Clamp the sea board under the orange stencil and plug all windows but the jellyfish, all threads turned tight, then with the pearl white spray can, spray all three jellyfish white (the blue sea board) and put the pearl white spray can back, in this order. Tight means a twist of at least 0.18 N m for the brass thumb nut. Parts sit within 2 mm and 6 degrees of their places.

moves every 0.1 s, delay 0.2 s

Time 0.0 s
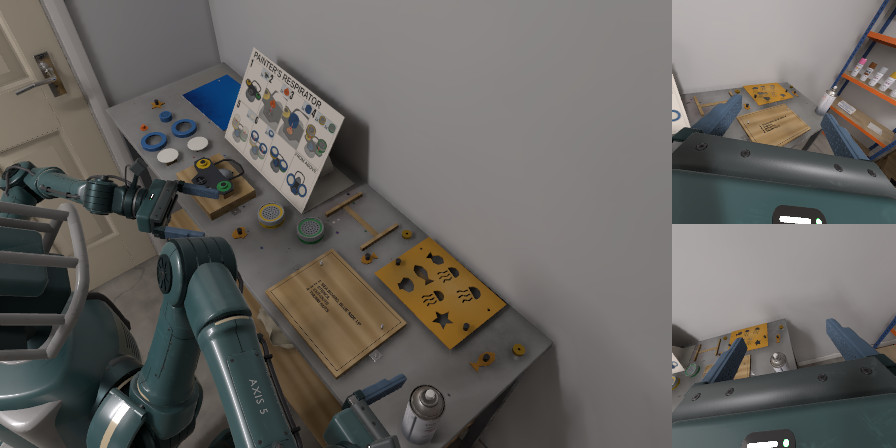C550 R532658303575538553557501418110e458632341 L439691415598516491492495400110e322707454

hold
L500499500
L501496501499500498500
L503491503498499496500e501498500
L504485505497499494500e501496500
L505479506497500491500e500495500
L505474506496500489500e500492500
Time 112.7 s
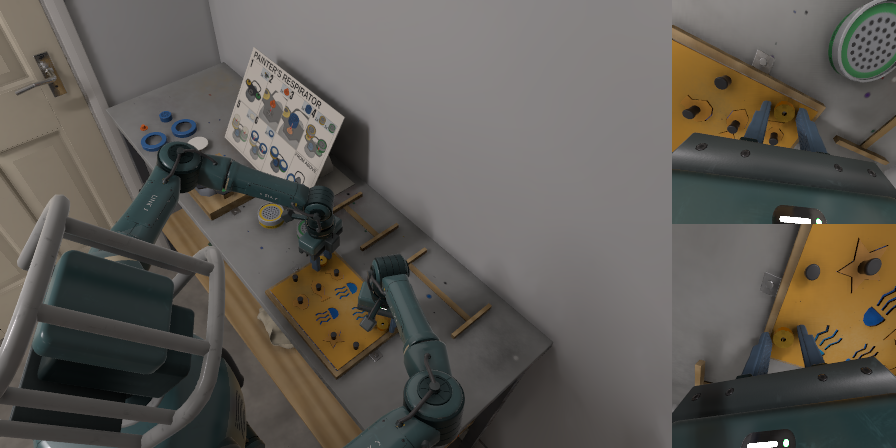C550 R528756388500600500404500529031e537684316 L494756432501600500561500579030e422676436

hold
hold
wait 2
R499500500500517500500 L500500500500517500500
R499500500500535500500 L500500500500535500500
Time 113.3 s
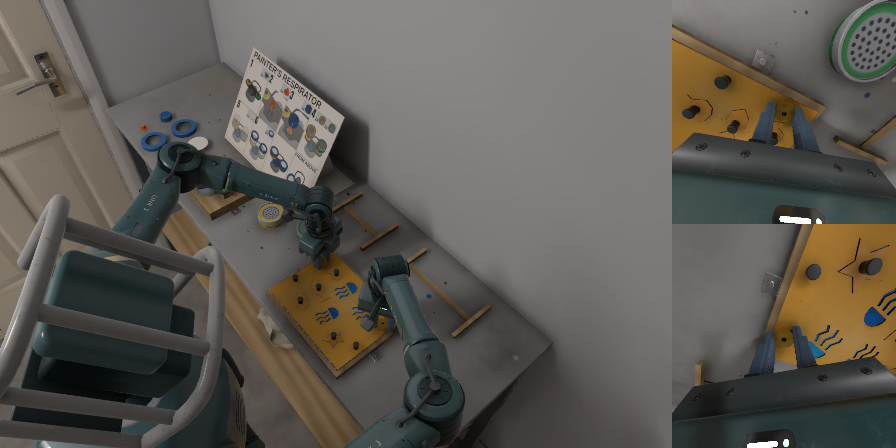C550 R528756388500600500404500529024e537684316 L494756432501600500561500579024e422676436

R499500500500546500500 L500500500500546500500
R499500500500553500500 L500500500500551500500
R499500500500555500500 L501500500500554500500e501498500
R499500500500556501500 L501500500500555500500
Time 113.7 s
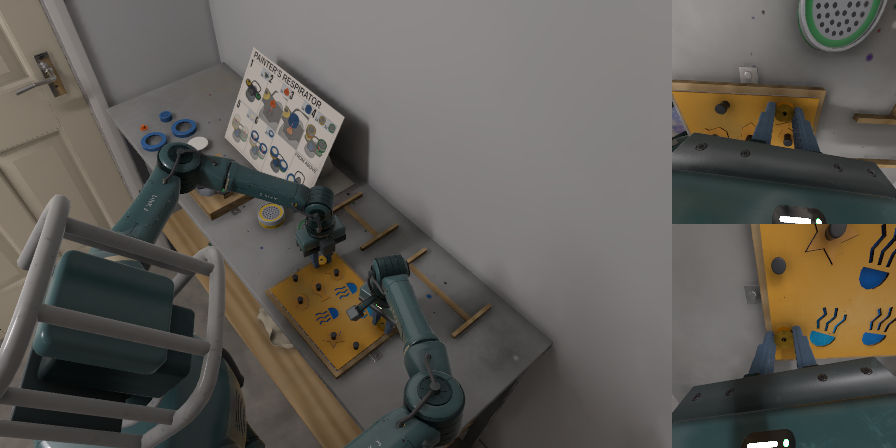C550 R528756388500600500432500573024e537684316 L494756431501600500593500538024e421677436

R499500500500556501500 L501500501500555500500
R499500500500556501500 L501500501500555500500
R499500500500556501500 L502500500500555499500
R499500500500556501500 L502500500500555499500e502498500
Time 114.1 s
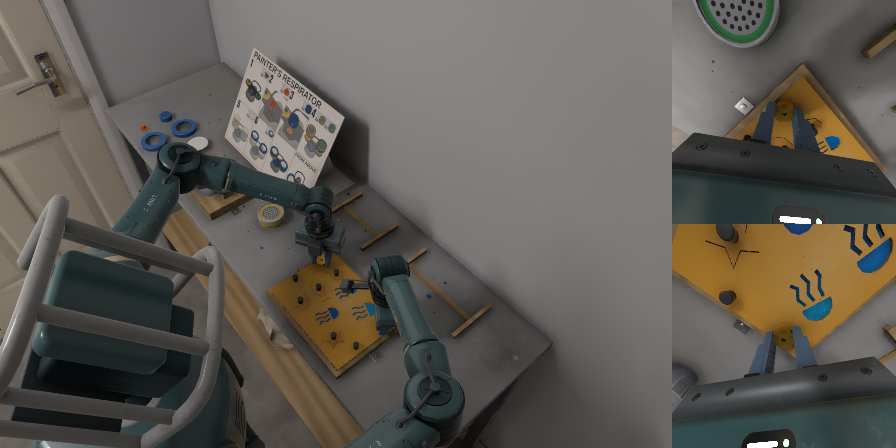C550 R528756388500600500507500600024e537684316 L493756431500600500591500458024e421677436

R499500500500556501500 L502500500499555499500
R499501500500556501500 L503500500499555499500
R499501500500556501500e500497501 L503500500499556499500
R499501500500556501500 L503500499499556499500
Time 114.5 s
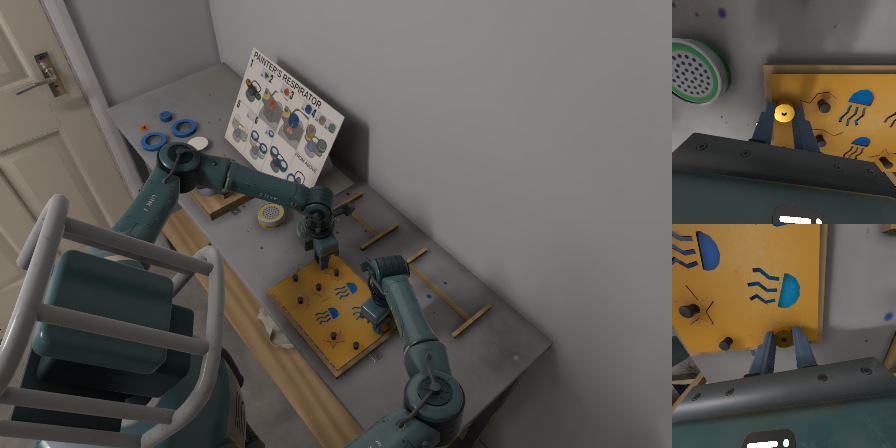C550 R528756388500600500578500563024e537684316 L493756432500600500532500405024e421677436

R499501500500556501500 L503500499499555499500
R499501500500556501500 L503500498499555499500e501498500
R499501500500556501500 L503500498499556499500
R499501500501556501500 L503500498499555500500
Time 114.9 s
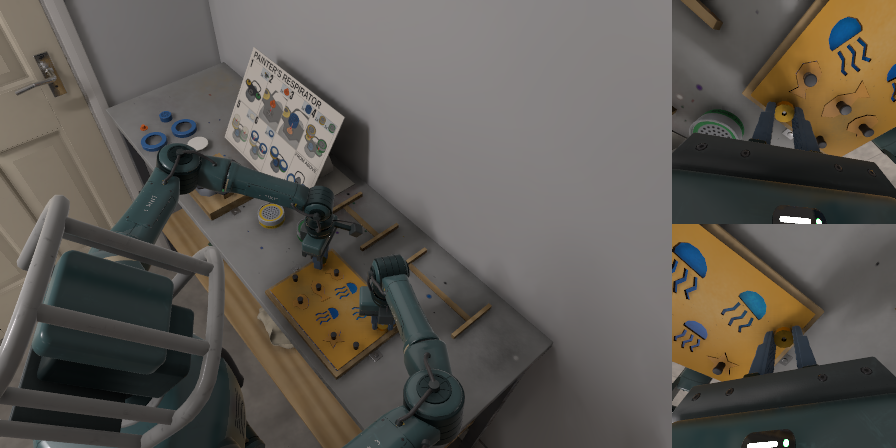C550 R528756388500600500597500475024e537683316 L493756432500600500444500417024e421677436

R499501500501556501500 L503500498498555500500
R499501500500556501500 L502500497498556500500
R499501500500557501500 L502500497499556500500
R499501500501557501500 L502500497499555500500e501497500
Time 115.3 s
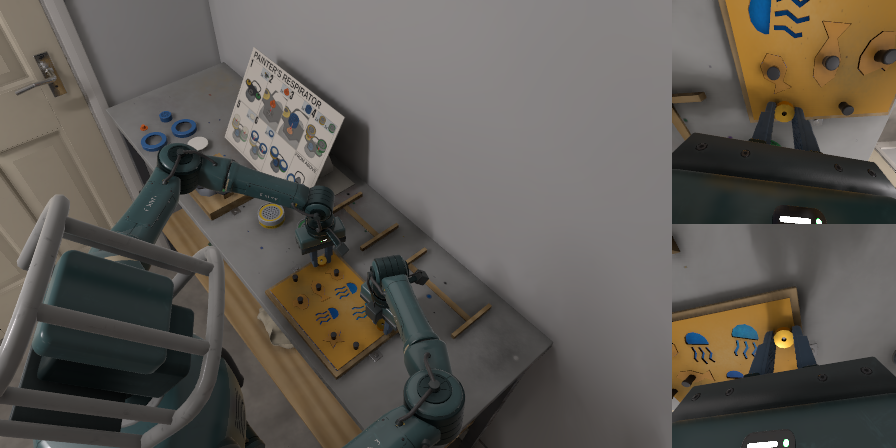C550 R529757388501600500557500418024e537683316 L493756432500600500403500474024e421677436

R499501500501556501500 L501500497499555500500
R499501500501555501500 L501500497499555500500
R499501500500556501500 L501500497499556500500
R499501500500555501500 L500500498499554500500
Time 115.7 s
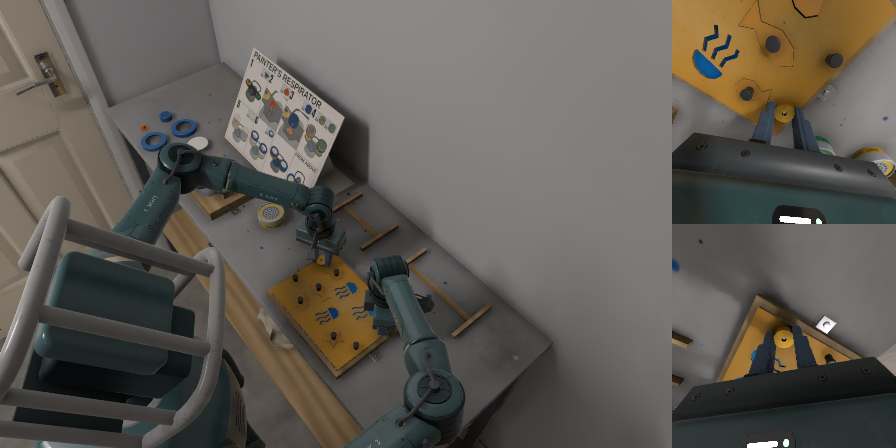C550 R529757388501600500477500403024e537683316 L494756432500600501416500553024e422677436

R499501500500550501500 L500500498499549500500
R499501500500542501512 L500500498499541501512e501497500
R499501500500525501500 L500500498499525501500
R500500500
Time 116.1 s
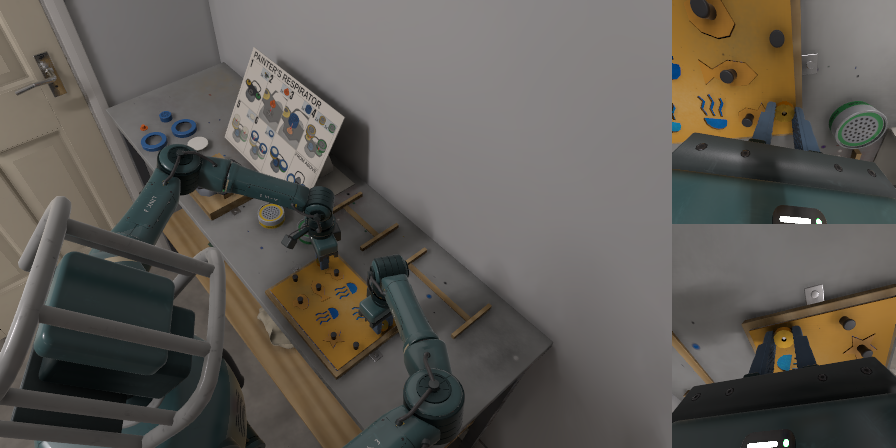C550 R528757388501600500413500451028e537683316 L494757432501600501481500598025e422678436

hold
R501500500500498500500 L500500500500498500500
R501500500500489500500 L500500500500489500500
R500500500500477500500 L500500500500477500500
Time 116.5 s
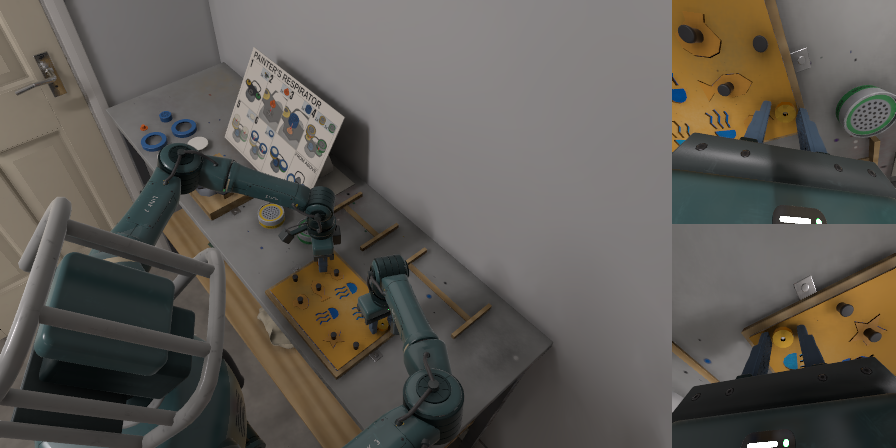C550 R528757388500600500410500457036e537683316 L494756432500600500489500599036e422677436

R500500500501463500500e500496501 L500501500500463500500
R500500500501452500500 L500501500500453500500
R500500500500448499500 L500500500500448500500
R500501500500447499500 L500500500500447500500
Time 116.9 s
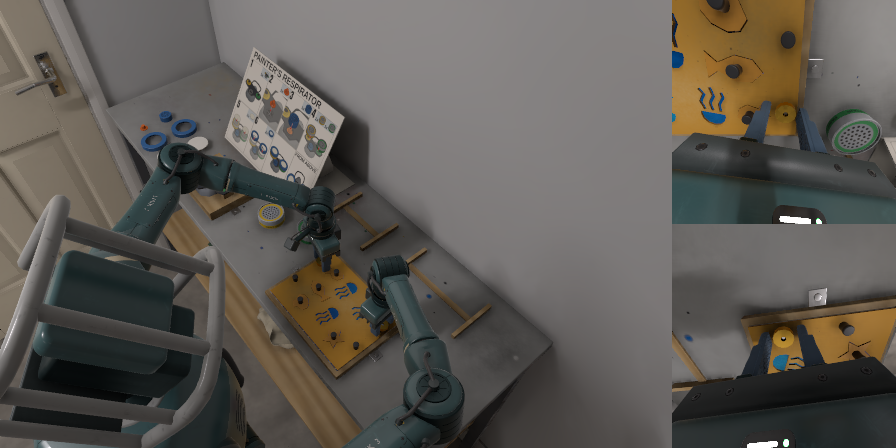C550 R528757388500600500434500425036e537682316 L494756431500600500450500587036e422677435

R500500501500447500500 L500500501500447500500
R500500500500447500500 L500500500500447500500
R500500500500447500500 L500500500500447500500
R500500500501447500500 L500500500500448500500
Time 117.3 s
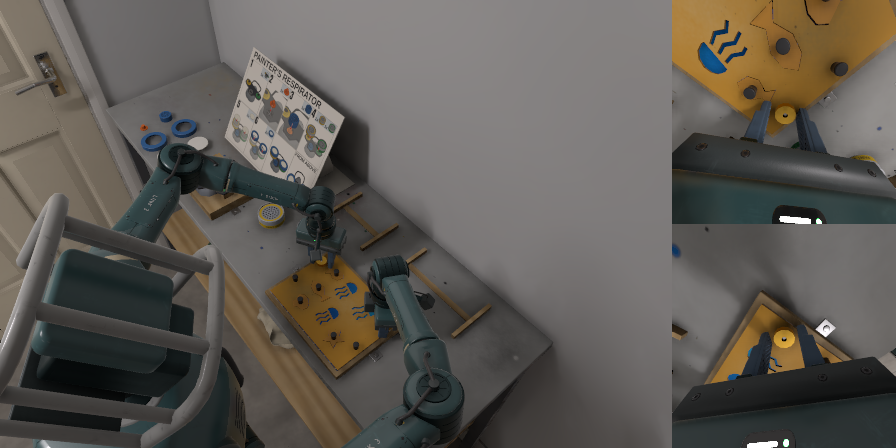C550 R528757388500600500507500400036e537682316 L494757432500600499403500525036e422677436

R500500500501447500500 L499500500500447501500
R500500500500446500500 L500500500500447501500e500496500
R500500500500447499500 L500500500500447500500
R500499500500447499500 L500500500501447500500
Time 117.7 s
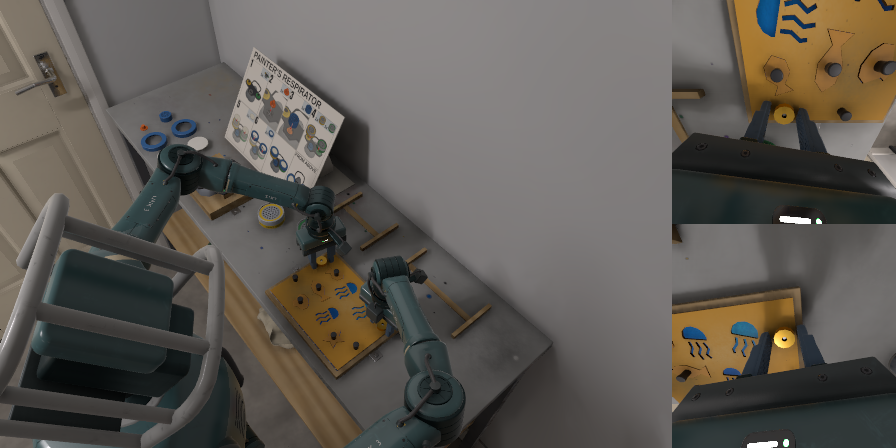C550 R528757388499600501582501443036e537683316 L494757432500600499419499441036e422677436

R500499500500447500500 L500500500500447500500
R500500500500446500500 L500500500500447500500
R500501500500446500500 L500500500500447500500
R500500500500447500500 L500500500500447500500e501497500
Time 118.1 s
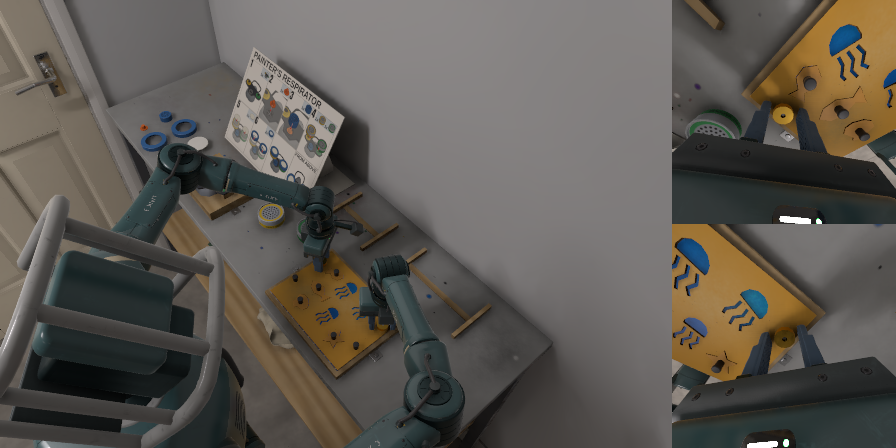C550 R528757388500600500598500519036e537684316 L494757432501600499485499401036e421677436

R500500500501447500500 L500500500500447501500
R500500500501447500500 L501500500500447501500
R500501499500447500500 L500500500500447500500
R500500500500447500500 L500500500501448500500
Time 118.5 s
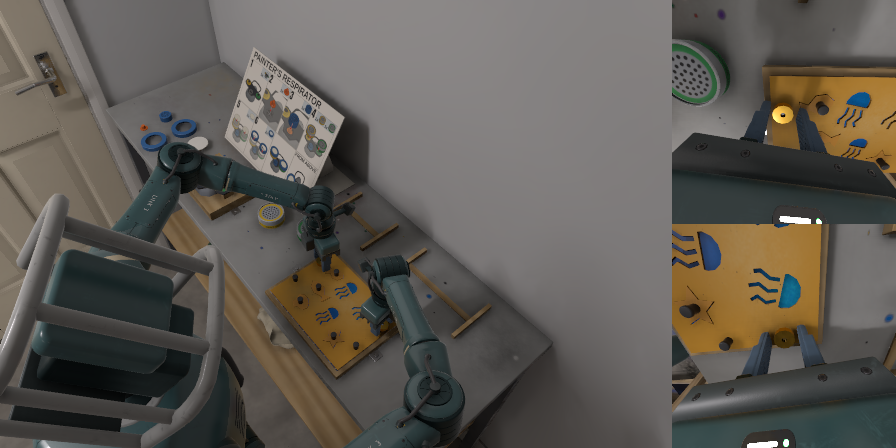C550 R528757388499600501555500584036e537684316 L494757432500600499560499420036e422677435

R500500500500447500500 L500500500500447500500
R500500500500449499500 L500500500500449500500
R500500500500457499500 L500500500500458500500e502498500
R499500500500469500500 L500500500500469500500
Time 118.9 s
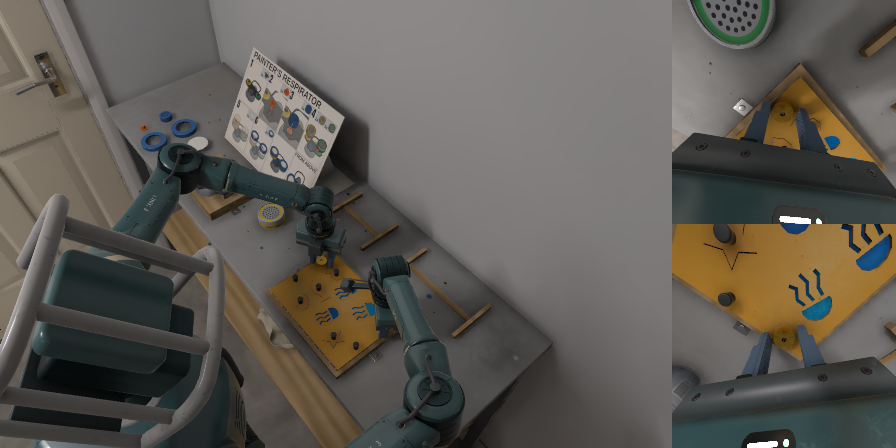C550 R528757388500600500481500598036e537684316 L494757432501600499599499485036e421677436

R500500500500484500500 L500500500500483500500
R500500500500495500500
R500500500500499500500 L500500500
R500500500500500500464 L500500500500501500464
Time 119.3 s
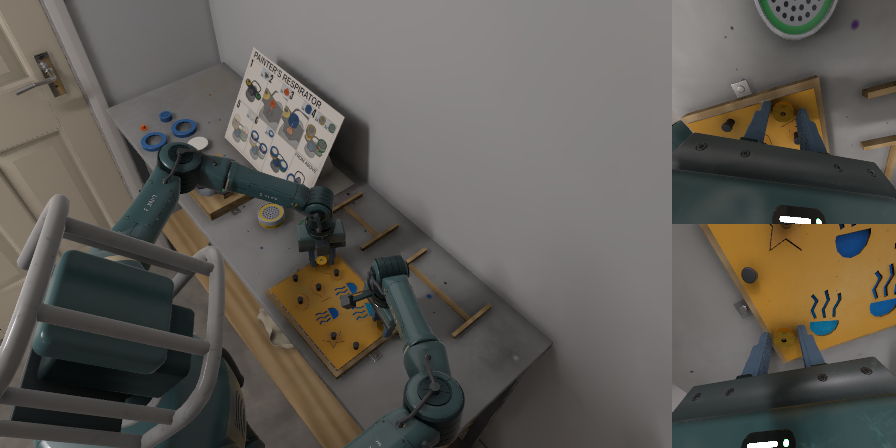C550 R528757388500600500453500588036e537684316 L494757432501600500599499514036e422677436

hold
hold
L501500500500500500500
hold
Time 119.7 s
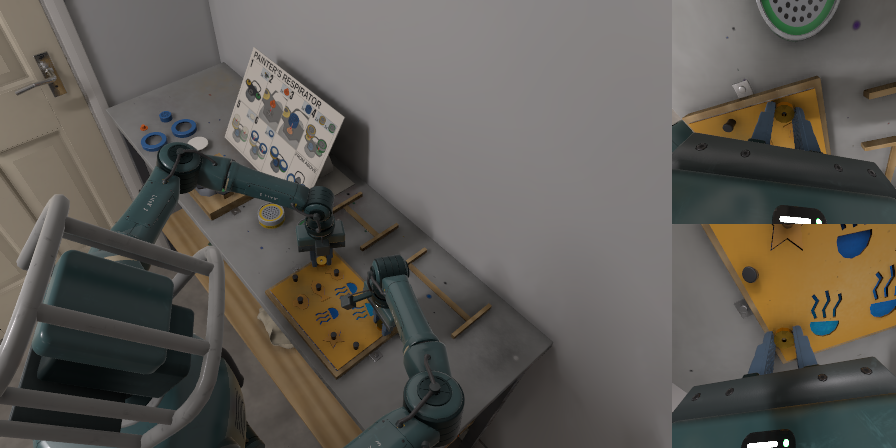C550 R528757388500600500453500588025e537684316 L493757432501600500599499513025e421677436

hold
R500500500500516501500 L501500500500513500500
R500500500500533501500 L501500500500528500500
R500500500500545500500 L501500500500538500500
R500500500500552500500 L501500500500544500500
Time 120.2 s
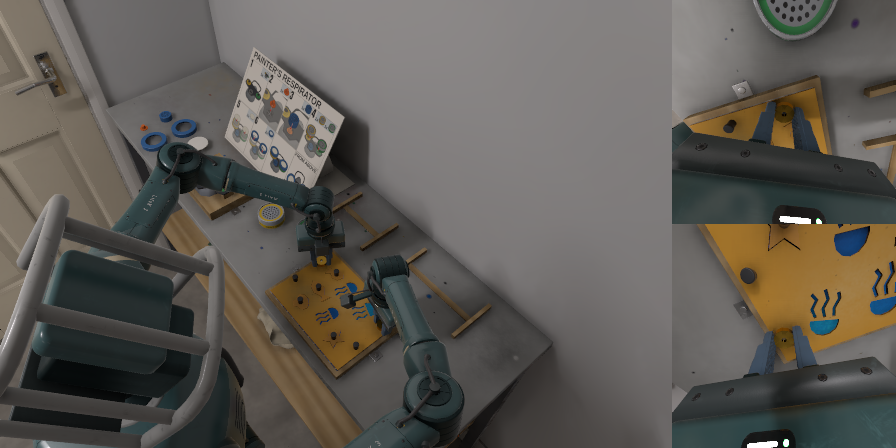C550 R528757388499600500468500595025e537684316 L493757432501600500600499500024e421677436

R500500500500555500500e500496501 L502500500500546500500e502498500
R500500500500555500500 L502500500500547500500
R500500500500555500500 L502500500500547500500
R500500500500555501500 L502500500500547499500
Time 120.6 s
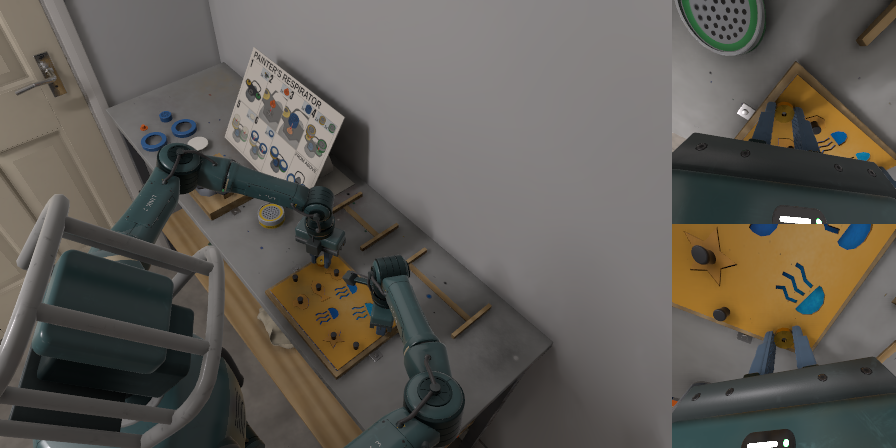C550 R528757388500600500543500590024e537683316 L493757432500600500581500441024e422677436

R500500500500555501500 L502500499499547499500
R500500500500555501500 L502500499499547499500
R499500499500556501500 L502500499499547499500e502498500
R499500499500556501500 L502500499499547499500
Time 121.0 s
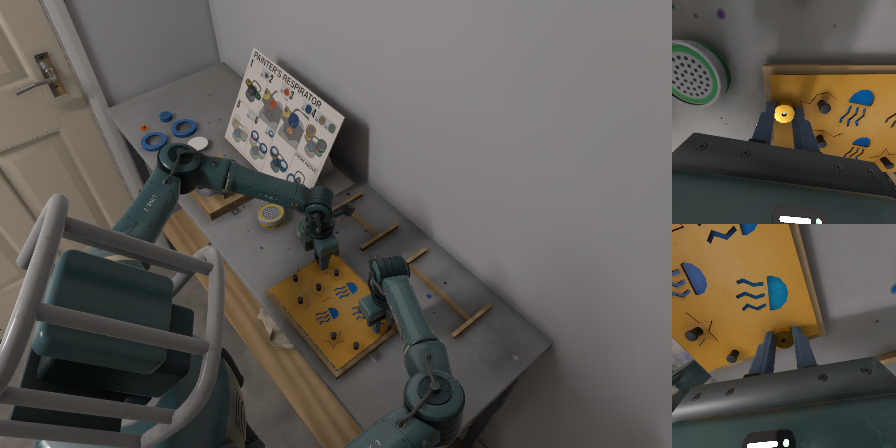C550 R528757388500600501591500540024e537683316 L493757432500600500533500406024e421677436

R499500499500556501500 L502500499499547499500
R499500499500555501500 L502500499499547499500
R499500500500555501500 L502500498499547499500
R499500500500555502500 L502500498499547500500
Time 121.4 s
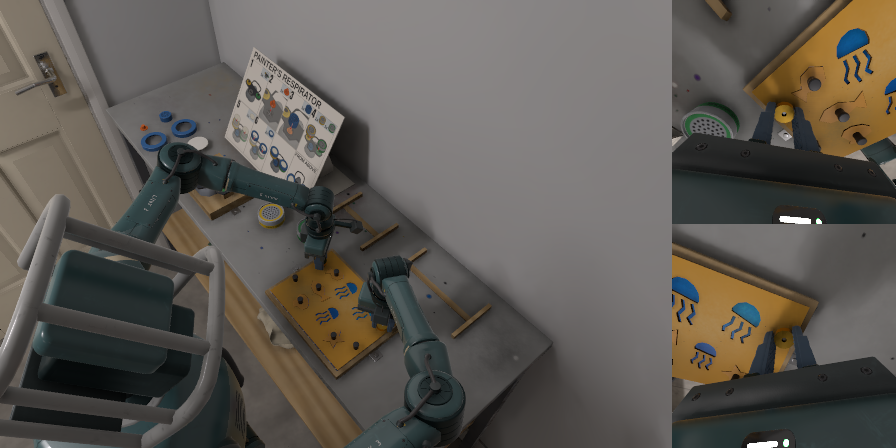C550 R529757388501600501587500450024e538683316 L493757432500600500458500409024e421677436

R499500500500556502500 L502500498499548500500
R499500500500556501500 L502500498499547500500e502498500
R499500500500558500500e499495502 L502500498499547500500
R500500500500556500500 L502500498499547500500
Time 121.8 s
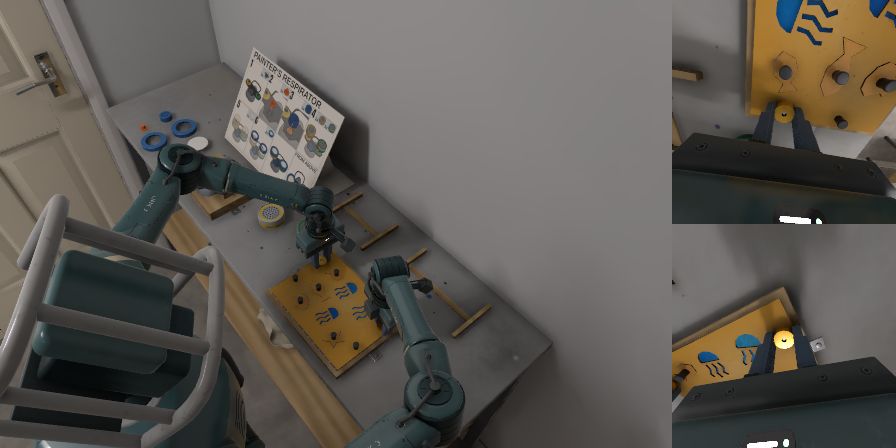C550 R529757388500600500534500406025e537683316 L493757432500600501414500449024e421678436

R501500500500549501500 L501500498499542500500
R500500500501540501500 L501500498499535500500
R500500500500525500500 L501500500499522500500
hold
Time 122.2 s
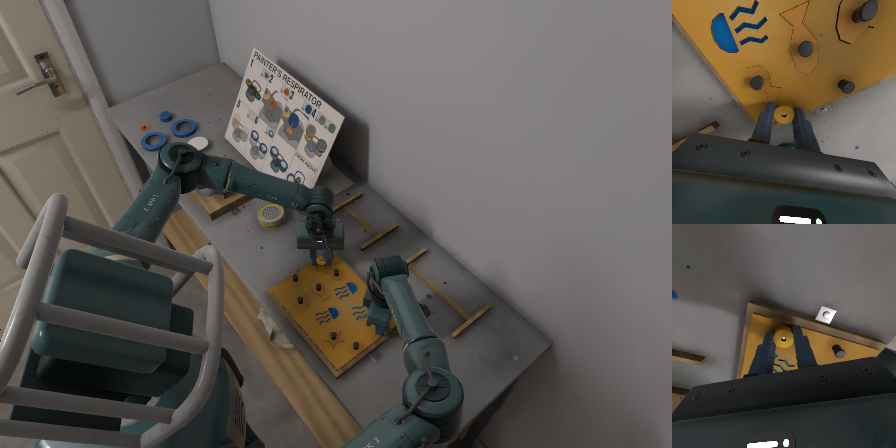C550 R528757388500600500451500413026e537682316 L493757432500600500401500517026e422677435

hold
hold
R500500499500501500512 L502500500501501499512
hold
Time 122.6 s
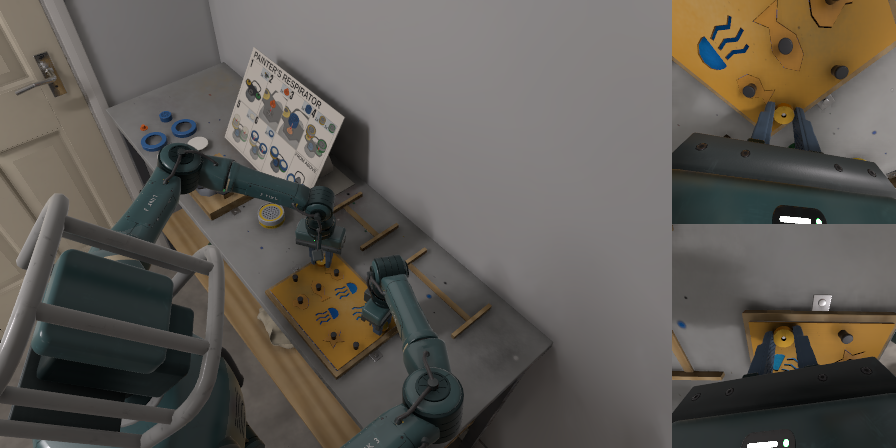C550 R528757388500600500439500421026e537682317 L493757432500600499404500529026e422677436

R500500500500500500500 L501500500500501500500
hold
R500500501500499500500 L500500500500495500500
R500500500500497500500 L500500500500485500500
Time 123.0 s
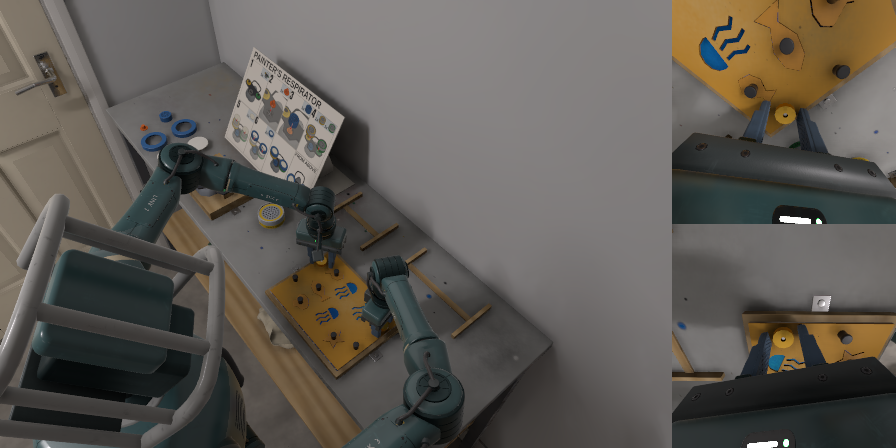C550 R528757388500600500439500421038e537682316 L494757432500600500405500530038e422677435

R500500500500495500500 L500500499500472500500
R500500500500493500500 L500500500500460500500
R500500500500491500500 L500500500500453500500
R500500500500491500500 L500500500500451500500
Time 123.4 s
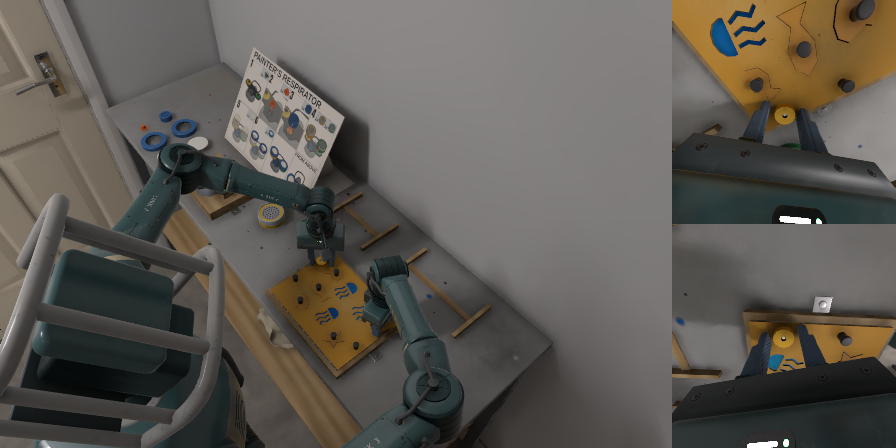C550 R528757388501600500443500418038e537682317 L494757431500600499400500500038e422677435

R500500500500491500500 L500500500500450500500
R500500500500491500500 L500500500500450500500e501498500
R500500500500492500500 L500500500500456501500
R500500500500494500500 L500500500500466500500
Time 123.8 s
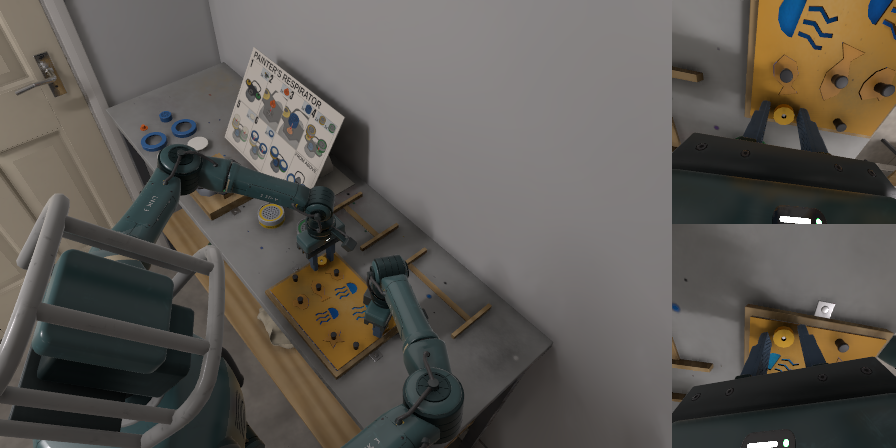C550 R528757388500600500456500410038e537682317 L494757431501600499432500427038e422678436

R500501500500496500500 L500500500500479500500
L500500500500490500500
R500500500
hold
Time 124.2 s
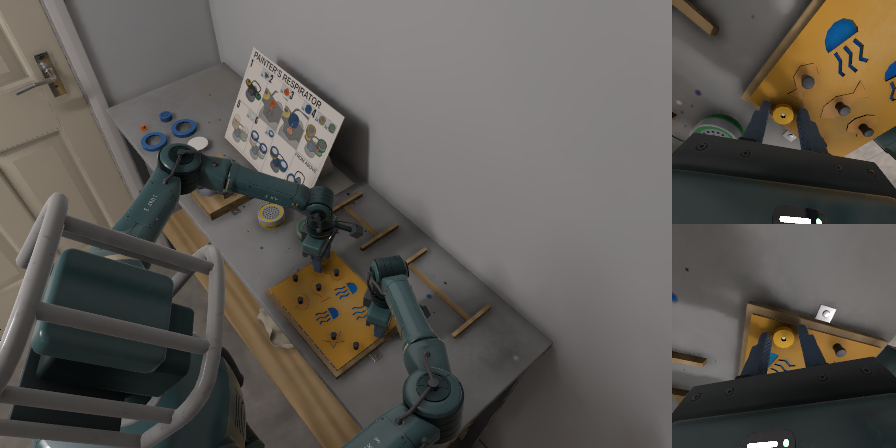C550 R528757388500600500462500407038e537682317 L494757432500600499462499408038e422677436

hold
R500495500 L500495500
R501489500 L500490499
R505481502502500501500 L503485495499501498500
R511474504504500503500 L506483488498503495540
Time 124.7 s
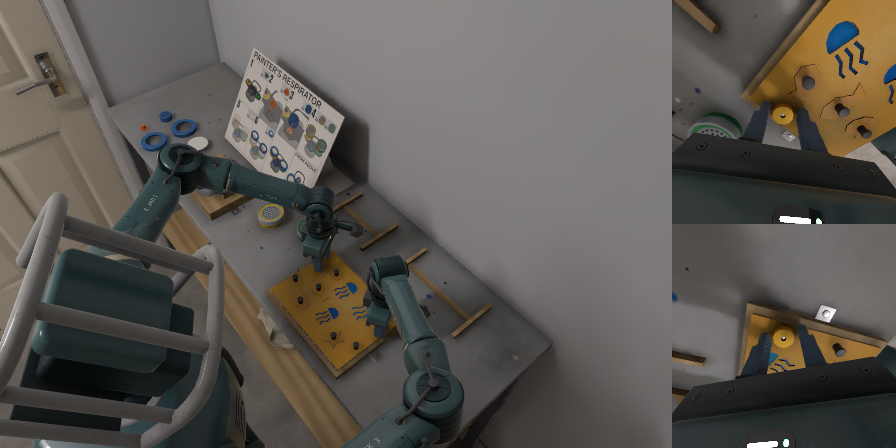C550 R528756388500600500462500407038e537682316 L494756431500600499462499408038e422677436

R520467507506500505500 L512485478496505491540
R527463508508500507500 L518489470494507488540
R531461507510500507500 L520492465493508487540
R532460504511500508500 L521493463493508486540e498502501
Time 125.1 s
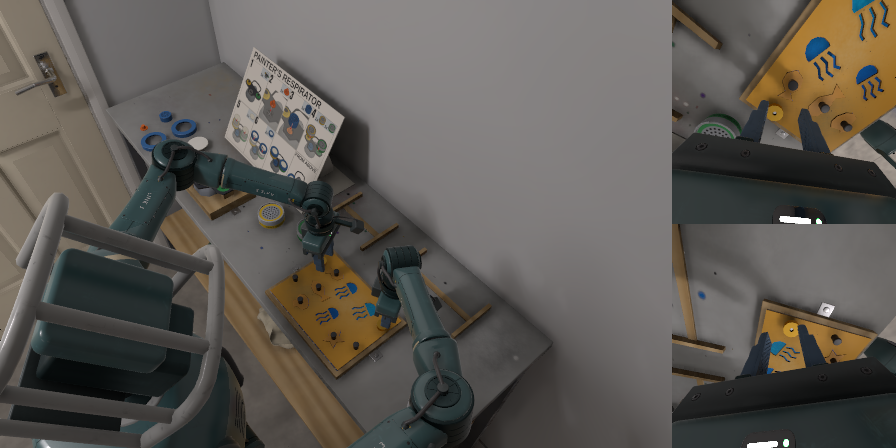C550 R534743390495600507462505408038e541677312 L498749424510599494457499410051e419676436

R530458499510500508500 L520494462492508486535
R528456494510500508500 L520494461491508486500
R523457488511500508500 L520494461490508486500
R518460481511500508500 L520495462490508487500
